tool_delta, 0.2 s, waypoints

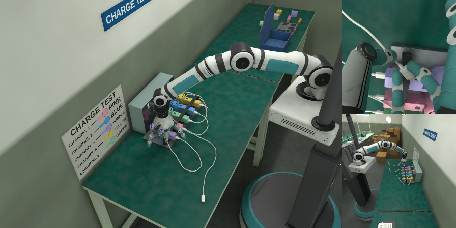R -109 1140 1137, 1 100 -7, -22 7 97, 23, tips 0 -18 144, 93 -30 143, 14 14 145, -14 15 145, -93 -30 143. Base. Camera 1218, -5 65 76, 100 7 0

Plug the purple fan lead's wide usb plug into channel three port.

R500500504500500500497t500499500i501500500m496500499r504500499l500500500 B500500500
